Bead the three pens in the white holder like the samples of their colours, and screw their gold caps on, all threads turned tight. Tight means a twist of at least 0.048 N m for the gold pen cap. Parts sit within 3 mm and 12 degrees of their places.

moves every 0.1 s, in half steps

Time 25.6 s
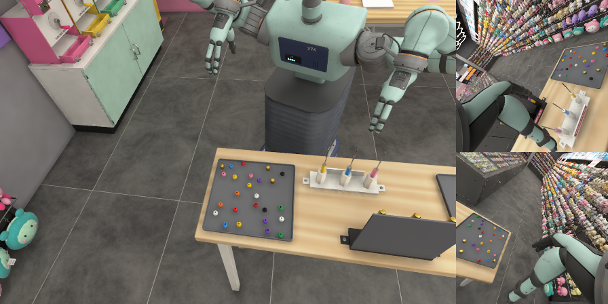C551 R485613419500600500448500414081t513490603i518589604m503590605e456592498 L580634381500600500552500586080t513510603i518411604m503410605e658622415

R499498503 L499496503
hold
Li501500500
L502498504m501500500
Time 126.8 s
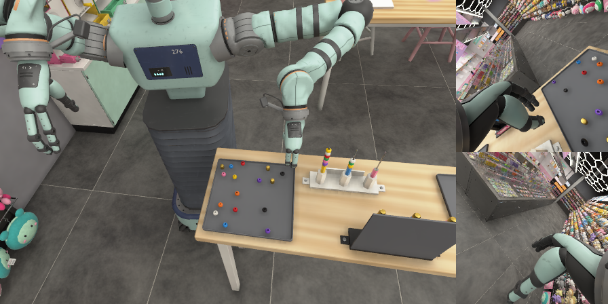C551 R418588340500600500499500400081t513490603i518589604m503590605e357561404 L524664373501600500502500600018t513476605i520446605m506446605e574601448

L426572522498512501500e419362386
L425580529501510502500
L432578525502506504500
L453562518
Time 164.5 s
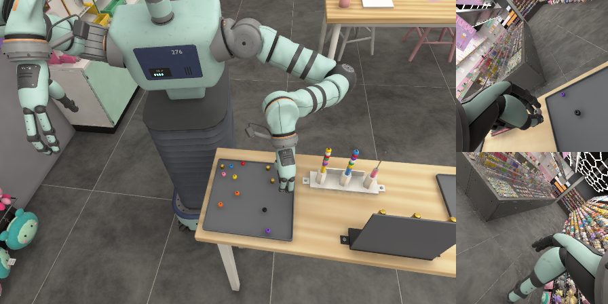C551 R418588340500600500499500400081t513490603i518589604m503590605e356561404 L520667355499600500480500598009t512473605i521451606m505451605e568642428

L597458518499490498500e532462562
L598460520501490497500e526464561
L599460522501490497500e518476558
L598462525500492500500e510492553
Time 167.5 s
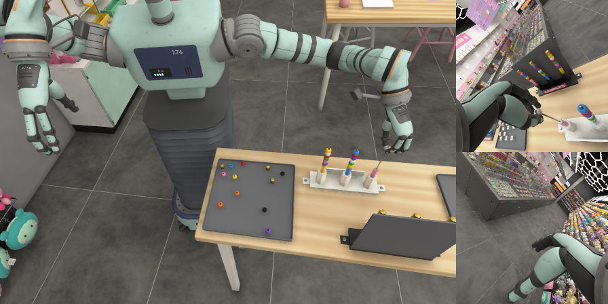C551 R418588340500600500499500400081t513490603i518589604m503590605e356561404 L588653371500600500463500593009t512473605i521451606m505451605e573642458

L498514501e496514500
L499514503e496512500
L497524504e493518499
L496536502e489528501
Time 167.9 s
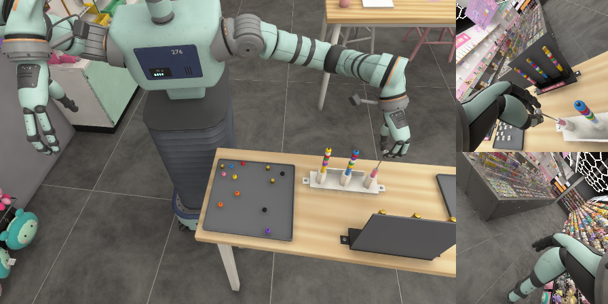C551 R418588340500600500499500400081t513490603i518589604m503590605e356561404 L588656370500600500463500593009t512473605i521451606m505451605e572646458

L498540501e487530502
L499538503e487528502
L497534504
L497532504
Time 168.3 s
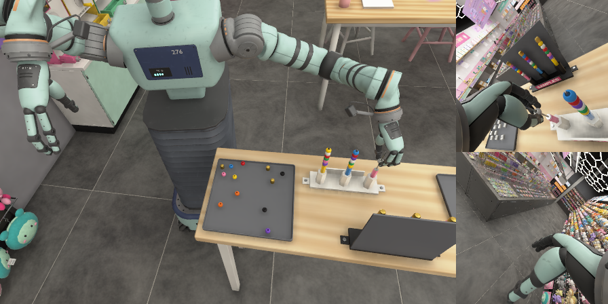C551 R418588340500600500499500400081t513490603i518589604m503590605e356561404 L588667371500600500463500593009t512473605i521451606m505451605e569652459

L498530501
L498526501t501498500i499502500
L498514501t500499500i500501500
L499504503t500501500i500499500m500499500
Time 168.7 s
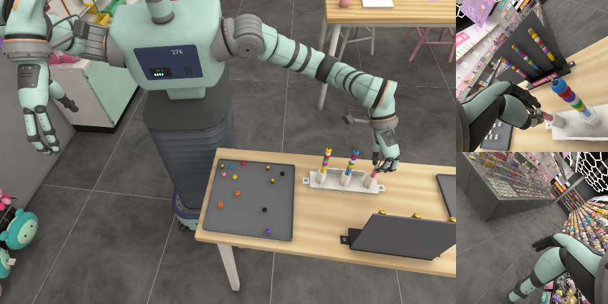C551 R418588340500600500499500400081t513490603i518589604m503590605e356561404 L588673370500600500463500593009t512473605i521451606m505451605e567655460

Lt500501500m500498500
Lt500502500i500498500m500497500
Lt500503500i500497500m500497500
Lt500504500i500496500m500496500
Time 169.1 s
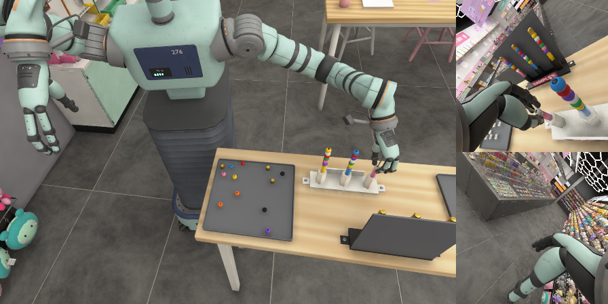C551 R418588340500600500499500400081t513490603i518589604m503590605e356561404 L588673370500600500463500593013t512475605i521449606m505449605e567656460

Lt501501499i500496499
Li499497499
Lt501499500
Le512478507
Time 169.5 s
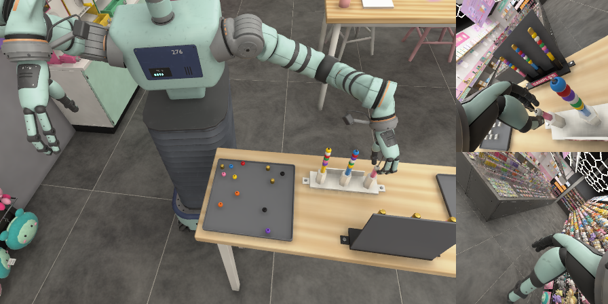C551 R418588340500600500499500400081t513490603i518589604m503590605e356561404 L588673370500600500463500593018t512476604i520445605m505446605e567656460

Le522454518
Le522448518
Li500501500e514462511
hold
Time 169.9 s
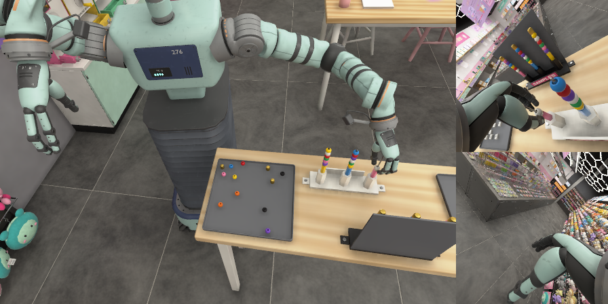C551 R418588340500600500499500400081t513490603i518589604m503590605e356561404 L588673370500600500463500593018t513476605i520445605m505446605e571646464

hold
hold
hold
L497470504
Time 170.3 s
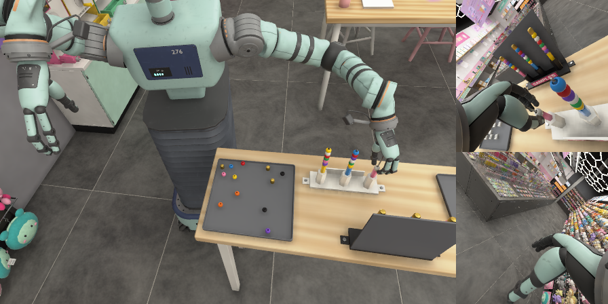C551 R418588340500600500499500400081t513490603i518589604m503590605e356561404 L588673370500600500463500593017t513476605i520446605m505446605e571646464

L497442504
L496416502
L492402502
L462416498500512500500
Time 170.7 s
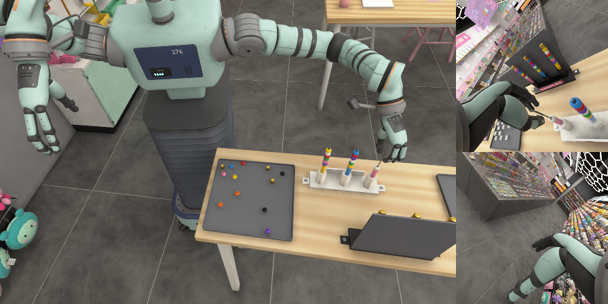C551 R418588340500600500499500400081t513490603i518589604m503590605e356561404 L587660371500600500463500593017t513476605i520446605m505446605e574636463

L429438496500526500500
L414462496501532502500e504484485
L411480498501536502500e501498484
L412490502500538500500
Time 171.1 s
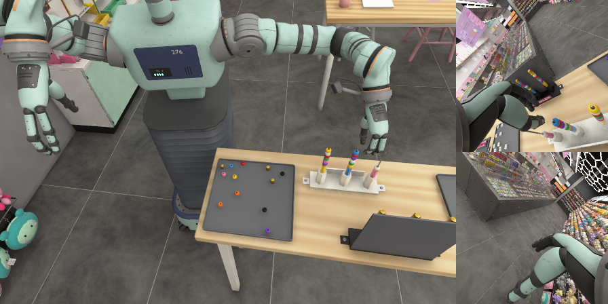C551 R418588340500600500499500400081t513490603i518589604m503590605e357561404 L570648369500600500485500599017t513476605i520446605m505446605e575632460

L418496504500538500500
L424502507501538502500
L427504510499538503500
L430508511498540501500
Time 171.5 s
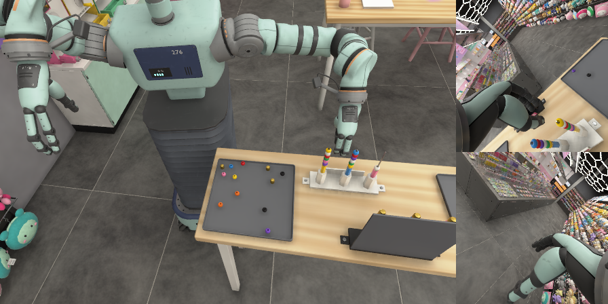C551 R418588340500600500499500400081t513490603i518589604m503590605e357561404 L554649371500600500513500599017t513476605i520446605m505446605e575632459

L433512512500538500500
L435516513501538502500
L436518515501538502500e496524486
L440520517499538503500
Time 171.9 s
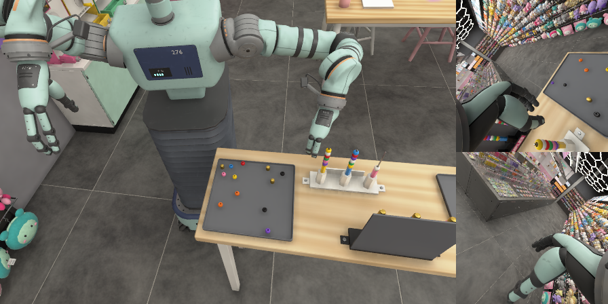C551 R418588340500600500499500400081t513490603i518589604m503590605e357561404 L541652373501600500538500592017t513476605i520446605m505446605e575635457

L442520518501538502500
L442522518500538500500
L445524519500536500500
L446526521500536500500
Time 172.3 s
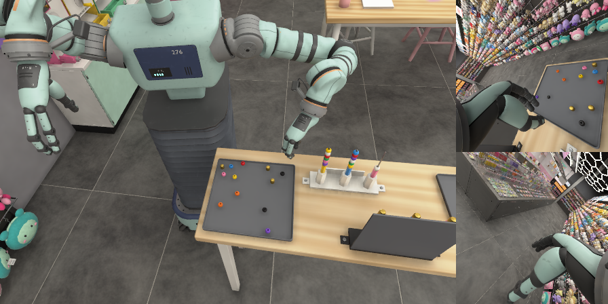C551 R418588340500600500499500400081t513490603i518589604m503590605e357561404 L527658377500600500565500576017t513476605i520446605m505446605e574639455

L445528524501538502500
L446530526501538502500e490532483
L446532526500536500500
L445532528498536501500
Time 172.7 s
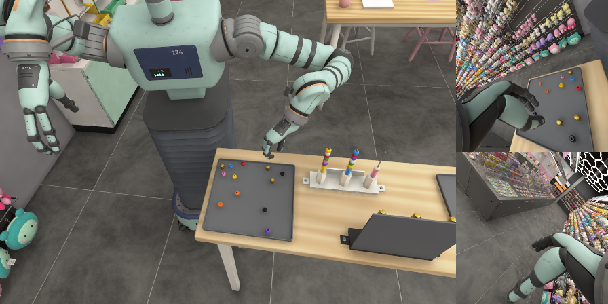C551 R418588340500600500499500400081t513490603i518589604m503590605e357561404 L516666382500600500584500554017t513476605i520446605m505446605e572645451

L444534531500538500500
L443540534500538500500
L442544536501538502500e479542483
L441548539501536502500e473548486
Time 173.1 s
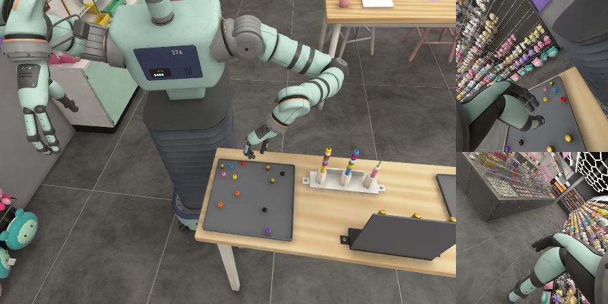C551 R418588340500600500499500400081t513490603i518589604m503590605e357561404 L503675389500600500596500528017t513476605i520446605m505446605e569652448

L441550539500532500500
L455546532500524500500
L471536523500514500500
L485520511500506500500
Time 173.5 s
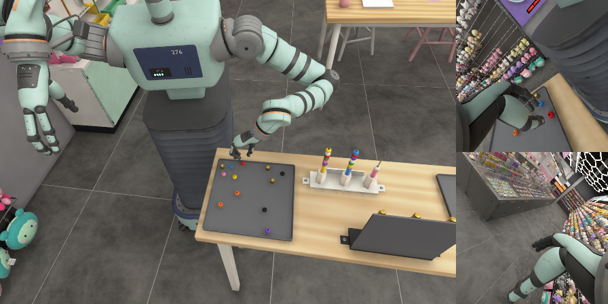C551 R418588340500600500499500400081t513490603i518589604m503590605e357561404 L494686396500600500600500510017t513476605i520446605m505446605e564660448

hold
hold
hold
hold
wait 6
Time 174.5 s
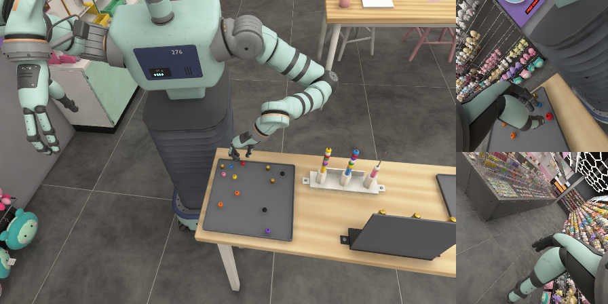C551 R418588340500600500499500400081t513490603i518589604m503590605e357561404 L493687396500600500600500509017t513476605i520446605m505446605e563661448

L499520503
L499542503e480532518
L499542503e478532519
L499532503t500496500i500502500m500503500
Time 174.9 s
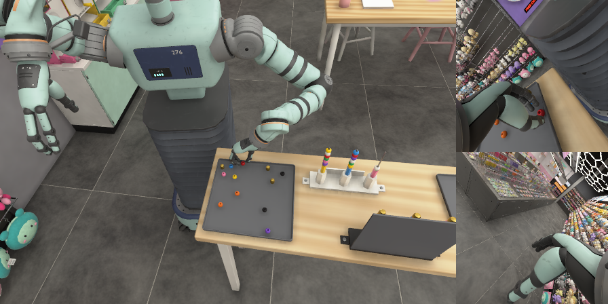C551 R418588340500600500499500400081t513490603i518589604m503590605e357561404 L493695396500600500600500509017t513476605i520446605m505446605e560666451

L499520503t500494500i500504500m500505500
L498508501t500494500
L498500501t500494500i500504500m500505500
Lt500493499i500504500m500505500
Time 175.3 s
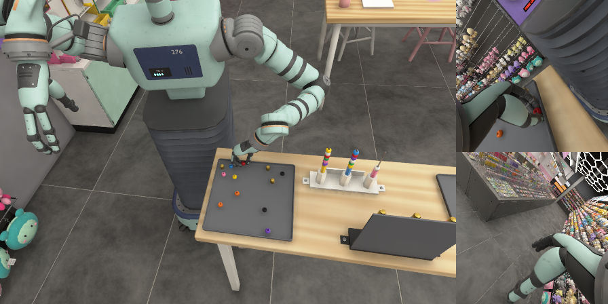C551 R418588341500600500499500400081t513490603i518589604m503590605e357561404 L493697396500600500600500509009t513472606i520450605m505451605e559667452

Lt500497499i500499500m500501500
Lt500496499i500499500
hold
L498496501t500496499
L498488501
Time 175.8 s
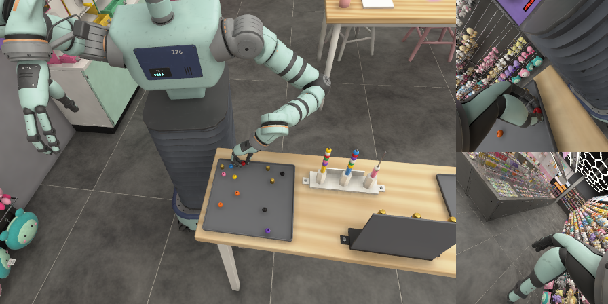C551 R418588340500600500499500400081t513490603i518589604m503590605e357561404 L493697396500600500600500509009t513471605i520449605m505451606e559667452

L504470498500498500500i500501500m500501499
L512450492500494500500
L526436479500482500500e524464484
L538426469500470500500e526458490
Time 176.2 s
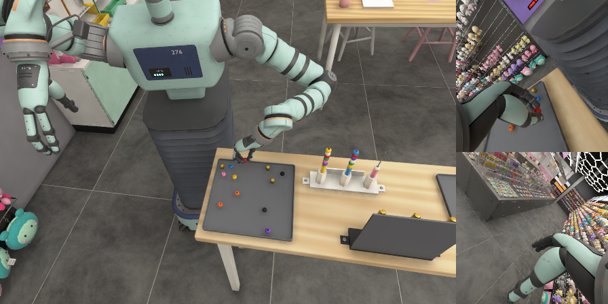C551 R418588340500600500499500400081t513490603i518589604m503590605e357561404 L497687393500600500599500516008t513471605i520449606m505450605e563661450

L545428465500466500500e528454493
L550434465500464500500
L548442466500462500500
L547446469500462500500
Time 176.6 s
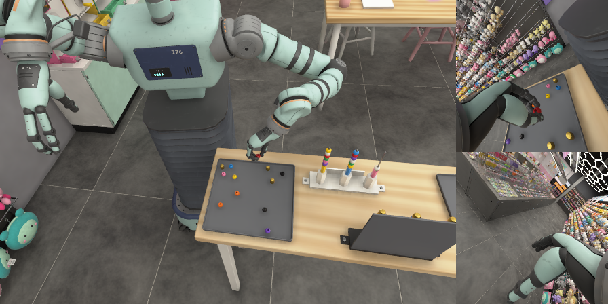C551 R418588340500600500499500400081t513490603i518589604m503590605e357561404 L507673385500600500591500542008t513471605i520449606m505450605e569651449

L547450473498464501500
L546454476499464498500e512472507
L546456476499462498500
L546458476500462500500
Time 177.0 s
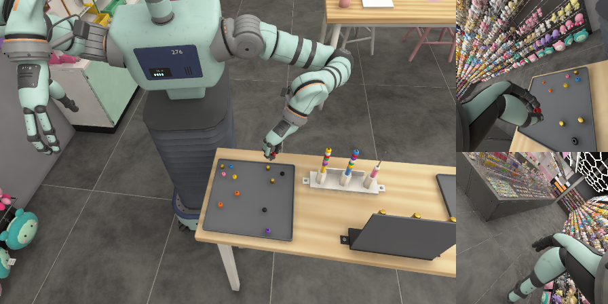C551 R418588340500600500499500400081t513490603i518589604m503590605e357561404 L516665380500600500578500563008t513471605i520449606m505450605e572643451

L548460480500464500500
L549462481499464498500
L549466481499464498500
L551470482499464498500e505482506
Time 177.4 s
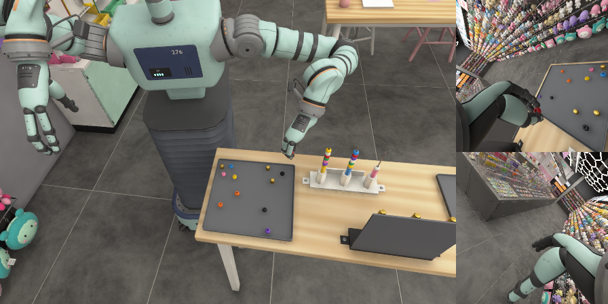C551 R418588340500600500499500400081t513490603i518589604m503590605e357561404 L528657375500600500557500582008t513471605i520449606m505450605e574636453

L553472486499462498500e503486507
L556474487499462498500
L558476488500464500500
L559478490500464500500
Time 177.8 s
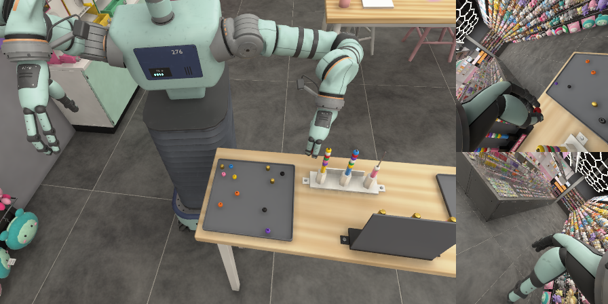C551 R418588340500600500499500400081t513490603i518589604m503590605e357561404 L540651371500600500532500595008t513471605i520449606m505450605e575633456

L560482491499464498500
L564484494499464498500
L569486496499462498500
L572488499499462498500e501496506
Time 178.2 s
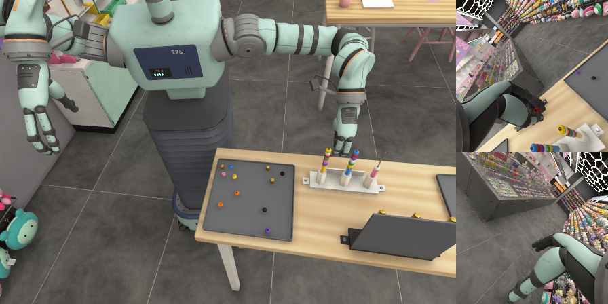C551 R418588340500600500499500400081t513490603i518589604m503590605e356561404 L557648368499600500501500600008t513471605i520449606m505450605e576630458

L579490503499464498500e500500504
L584494505499464498500e500500509
L588498509500466500500e499502507
L589500515502468499500e499504503
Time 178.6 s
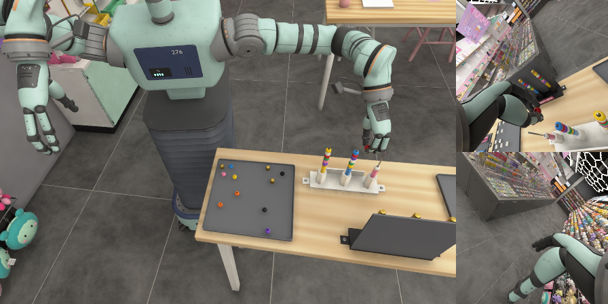C551 R418588340500600500499500400081t513490603i518589604m503590605e356561404 L575647369499600500474500596008t513471605i520449606m505450605e576630460

L572502517501478497500e499506503
L550500512499490498500
L525498506499496498500
hold
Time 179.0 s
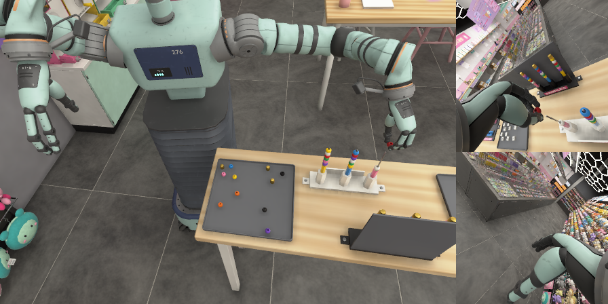C551 R418588340500600500499500400081t513490603i518589604m503590605e356561404 L588648371499600500463500593008t513471605i520449606m505450605e575632461

L497496504
hold
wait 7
L496496502
hold
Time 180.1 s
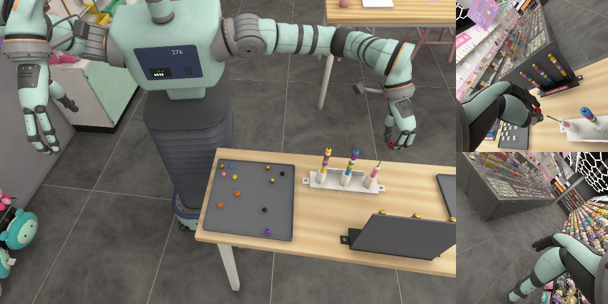C551 R418588340500600500499500400081t513490603i518589604m503590605e356561404 L587648371500600500463500593008t513471605i520449606m505450605e575632461

hold
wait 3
L497510504
L498524505
L498526505
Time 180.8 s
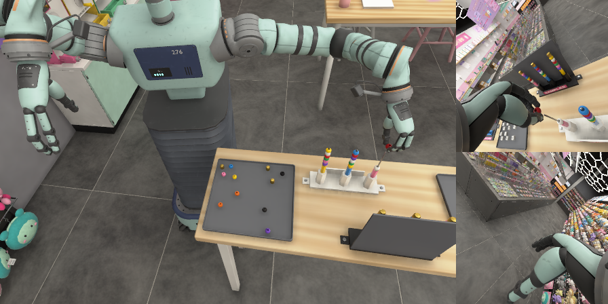C551 R418588340500600500499500400081t513490603i518589604m503590605e356561404 L587651371500600500463500593008t513471605i520449606m505450605e575633462

L499518503
L498514501
L496514502
L497526504
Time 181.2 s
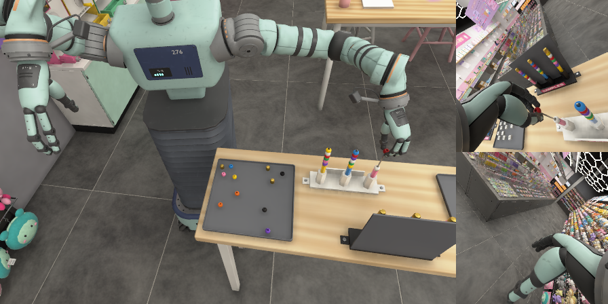C551 R418588340500600500499500400081t513490603i518589604m503590605e356561404 L587655371500600500463500593008t513471605i520449606m505450605e574636462

L499538503
L499542503
L497540504
L497534504
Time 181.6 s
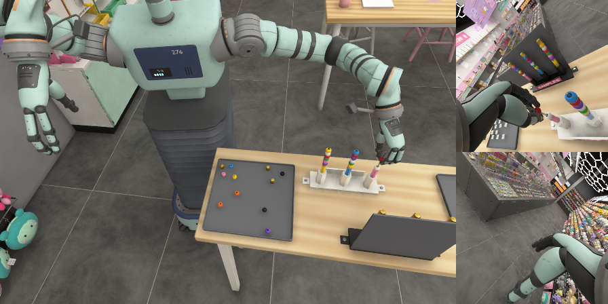C551 R418588340500600500499500400081t513490603i518589604m503590605e356561404 L587665371500600500463500593008t513471605i520449606m505450605e573642464

L498528501t500498500m500501500
L498516501t500499500i500501500m500501500e494518496
L497506504t500501500i500499500m500499500
Lt500501500i500498500m500498500
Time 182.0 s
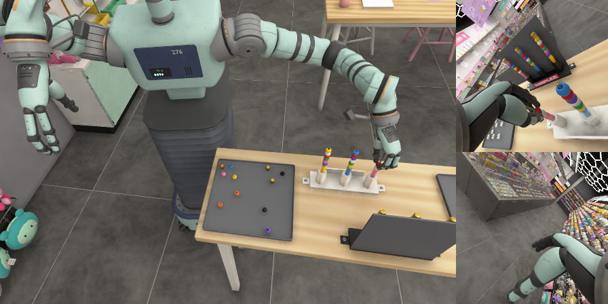C551 R418588340500600500499500400081t513490603i518589604m503590605e356561404 L587670371500600500463500593009t513471605i520449606m505450606e572645464

Lt500502500i500497500m500497500
L498496501t500503500i500497500m500497500
Lt500505500i500497500m500496500
Li500499500m500498500
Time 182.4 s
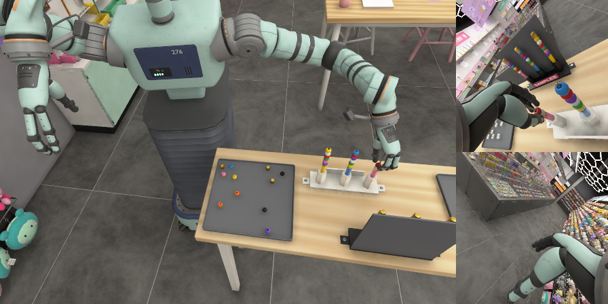C551 R418588340500600500499500400081t513490603i518589604m503590605e356561404 L587670371500600500463500593014t513473605i520446606m505447605e571645464

Lt500502499
L499490503
L499470503
L496444502
